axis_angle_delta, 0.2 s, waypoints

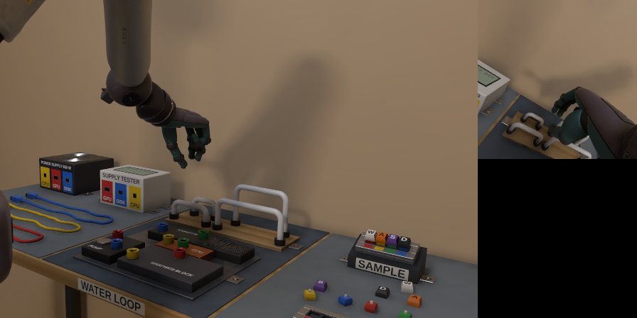R 577 230 157, 34 11 -94, 91 21 35, 21, tips 15 29 124, 23 64 125, 6 65 126, -10 40 67, -21 39 59. Camera 20 -558 328, 65 74 -17, 75 -66 4

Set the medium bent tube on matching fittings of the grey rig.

position: 0.9 1.6 -1.9; rotation: -0.57 0.18 0.80 3.1; gripper: 2.1; thumb: 0.0 0.0 0.0; index: 0.0 -0.1 0.1; middle: 0.0 0.0 0.0; ring: 0.0 0.0 0.0; little: -0.1 0.0 0.0
